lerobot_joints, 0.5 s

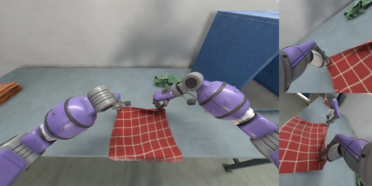R joints 70 44 -46 105 79 -72 -31, 478 -109 883, 0 0 -100, 26 97 0, 0, tips 15 39 125, 21 50 125, 5 49 126, -13 47 122. L joints 63 37 -50 125 21 -97 62, 477 116 883, 0 -1 -100, -100 -10 0, 0, tips 15 -46 124, 23 -48 125, 4 -50 127, -13 -47 122. Torso joints 422. Base. Head 0 45. Camera 171 0 1306, 71 0 -71, 0 -100 0
{"right_j1.pos": 70.1, "right_j2.pos": 43.8, "right_j3.pos": -46.5, "right_j4.pos": 104.6, "right_j5.pos": 79.2, "right_j6.pos": -71.8, "right_j7.pos": -31.3, "right_grip.pos": 0, "right_thumb_x.pos": 15.0, "right_thumb_y.pos": 39.3, "right_thumb_z.pos": 125.1, "right_index_x.pos": 21.4, "right_index_y.pos": 49.6, "right_index_z.pos": 125.4, "right_middle_x.pos": 4.5, "right_middle_y.pos": 49.1, "right_middle_z.pos": 125.6, "right_ring_x.pos": -12.6, "right_ring_y.pos": 46.6, "right_ring_z.pos": 121.9, "left_j1.pos": 63.2, "left_j2.pos": 36.7, "left_j3.pos": -49.8, "left_j4.pos": 124.6, "left_j5.pos": 20.9, "left_j6.pos": -97.0, "left_j7.pos": 62.2, "left_grip.pos": 0, "left_thumb_x.pos": 14.8, "left_thumb_y.pos": -45.8, "left_thumb_z.pos": 123.7, "left_index_x.pos": 23.5, "left_index_y.pos": -47.9, "left_index_z.pos": 124.9, "left_middle_x.pos": 4.0, "left_middle_y.pos": -49.6, "left_middle_z.pos": 127.0, "left_ring_x.pos": -12.7, "left_ring_y.pos": -47.0, "left_ring_z.pos": 122.0, "t1.pos": 422.0, "forward.pos": 0.0, "left.pos": 0.0, "turn_left.pos": 0.0, "pan.pos": 0.0, "tilt.pos": 44.9}

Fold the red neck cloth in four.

{"right_j1.pos": 71.4, "right_j2.pos": 41.1, "right_j3.pos": -47.1, "right_j4.pos": 98.5, "right_j5.pos": 79.8, "right_j6.pos": -72.0, "right_j7.pos": -35.9, "right_grip.pos": 0, "right_thumb_x.pos": 21.5, "right_thumb_y.pos": 84.1, "right_thumb_z.pos": 97.2, "right_index_x.pos": 17.5, "right_index_y.pos": 22.3, "right_index_z.pos": 110.6, "right_middle_x.pos": 4.8, "right_middle_y.pos": 35.8, "right_middle_z.pos": 117.3, "right_ring_x.pos": -12.6, "right_ring_y.pos": 47.1, "right_ring_z.pos": 121.9, "left_j1.pos": 63.6, "left_j2.pos": 35.0, "left_j3.pos": -50.0, "left_j4.pos": 120.1, "left_j5.pos": 19.3, "left_j6.pos": -95.5, "left_j7.pos": 62.5, "left_grip.pos": 0, "left_thumb_x.pos": 17.1, "left_thumb_y.pos": -63.5, "left_thumb_z.pos": 116.0, "left_index_x.pos": 19.8, "left_index_y.pos": -36.7, "left_index_z.pos": 119.8, "left_middle_x.pos": 4.2, "left_middle_y.pos": -40.8, "left_middle_z.pos": 122.7, "left_ring_x.pos": -12.7, "left_ring_y.pos": -46.9, "left_ring_z.pos": 122.0, "t1.pos": 422.0, "forward.pos": -0.1, "left.pos": 0.0, "turn_left.pos": 0.0, "pan.pos": 0.0, "tilt.pos": 45.0}
